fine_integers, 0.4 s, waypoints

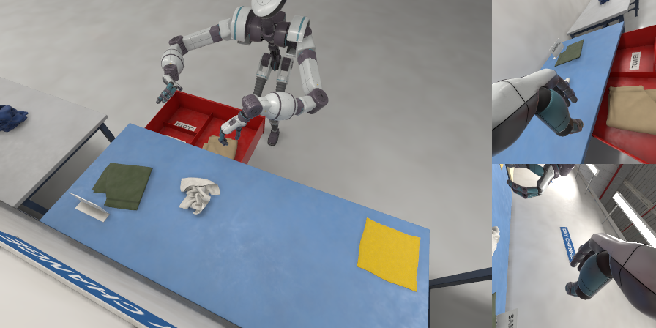R 864 -367 1120, 98 -10 -18, 19 77 61, 40, tips 21 28 153, 30 89 155, 6 89 155. L 882 45 982, 0 0 -100, -68 73 0, 43, tips 22 -26 153, 30 -90 154, 6 -90 154. Base. Camera 1621 437 2011, -50 -21 -84, -36 93 -2
86396,-36690,112014,6600,16434,4103,4031,2090,2800,15300,2995,8873,15450,556,8868,15464,88193,4545,98194,11452,-29211,-33,4322,2155,-2605,15291,2994,-8970,15434,585,-8963,15413,0,0,0

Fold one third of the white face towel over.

91626,-36932,113065,9362,16901,5022,3953,2098,2778,15302,2992,8879,15448,561,8777,15457,88206,4542,98216,11452,-29210,-16,4334,2167,-2520,15286,2992,-8953,15417,581,-9011,15417,4,-36,-1
